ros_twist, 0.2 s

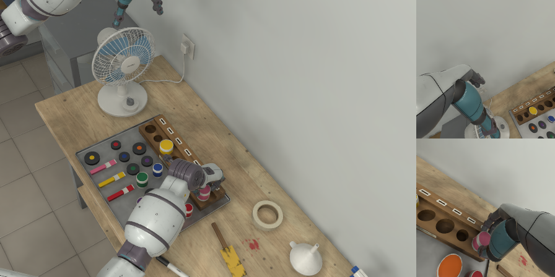R 847 -293 89, 0 0 -100, 100 -2 0, 38, tips 22 29 153, 34 87 155, 9 87 154. L 817 92 581, 0 0 -100, -100 0 0, 119, tips 21 14 152, 30 -130 154, 6 -130 154. Base. Camera 283 -814 1371, 44 43 -79, 79 -60 12

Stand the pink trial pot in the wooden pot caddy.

right_twist: {linear: {x: 0.000, y: 0.000, z: -0.058}, angular: {x: 0.00, y: 0.00, z: 0.00}}
right_gripper: {position: 0.023}
right_thumb: {thumb_x: 0.000, thumb_y: 0.000, thumb_z: 0.000}
right_index: {index_x: 0.000, index_y: 0.000, index_z: 0.000}
right_middle: {middle_x: 0.000, middle_y: 0.000, middle_z: 0.000}
left_twist: {linear: {x: 0.000, y: 0.000, z: 0.000}, angular: {x: 0.00, y: 0.00, z: 0.00}}
left_gripper: {position: 0.119}
left_thumb: {thumb_x: 0.000, thumb_y: 0.000, thumb_z: 0.000}
left_index: {index_x: 0.000, index_y: 0.000, index_z: 0.000}
left_middle: {middle_x: 0.000, middle_y: 0.000, middle_z: 0.000}
cmd_vel: {linear: {x: 0.000, y: 0.000}, angular: {z: 0.00}}
